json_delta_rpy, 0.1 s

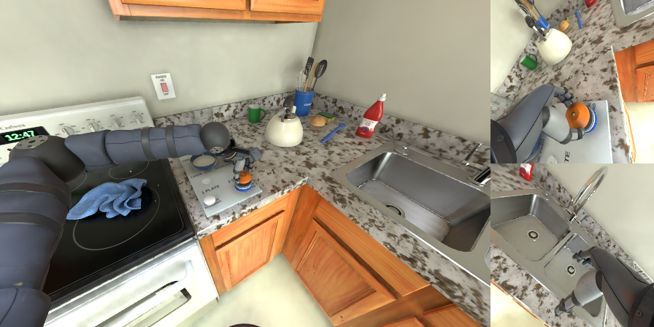R 253 -561 192, 0 0 -100, 71 -71 0, 96, tips 15 -12 123, 21 106 124, 4 106 125, -13 107 122, -28 104 102. L 557 44 56, 0 0 -100, -90 43 1, 50, tips 15 -13 125, 24 -78 125, 6 -77 125, -10 -42 56, -22 -42 51. Base. Head 4 39. Camera 136 6 448, 78 5 -63, 7 -100 0

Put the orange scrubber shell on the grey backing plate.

{"left": {"position": {"x": 0.0, "y": -0.3, "z": -2.6}, "grip": 0.36}}
